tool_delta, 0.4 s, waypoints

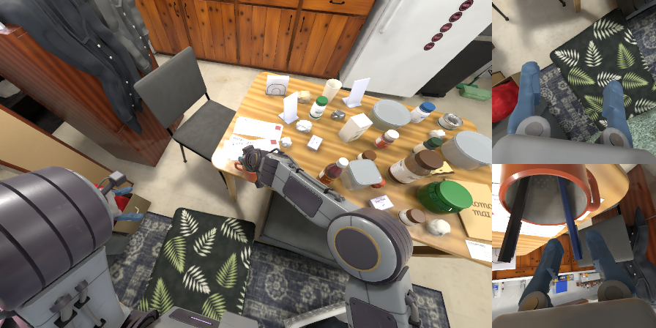R 0 537 312, -29 79 55, -85 5 -53, 26. L -318 456 115, 21 93 31, 53 15 -83, 72. Base. Camera 671, 0 89 47, 100 0 0

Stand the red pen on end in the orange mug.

R489499456499500510500
